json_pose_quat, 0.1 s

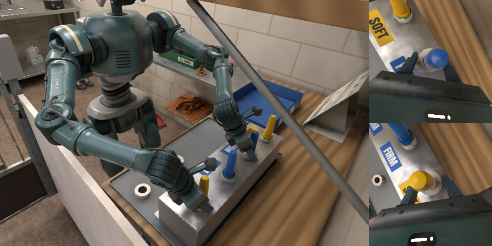R 628 -199 144, 16 52 -84, 95 -30 -1, 63. L 630 71 144, 35 42 -84, 76 -65 0, 63. Base. Camera 844 -551 690, -52 62 -58, 75 67 5
{"right": {"position": [0.628, -0.199, 0.144], "rotation": [0.171, -0.775, -0.564, -0.228], "gripper": 0.063}, "left": {"position": [0.630, 0.071, 0.144], "rotation": [0.120, -0.871, -0.401, -0.258], "gripper": 0.063}, "base": [0.000, 0.000, 0.000]}

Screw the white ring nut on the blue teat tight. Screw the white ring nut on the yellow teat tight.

{"right": {"position": [0.627, -0.198, 0.144], "rotation": [0.181, -0.750, -0.597, -0.220], "gripper": 0.050}, "left": {"position": [0.630, 0.071, 0.145], "rotation": [0.131, -0.852, -0.439, -0.253], "gripper": 0.050}}
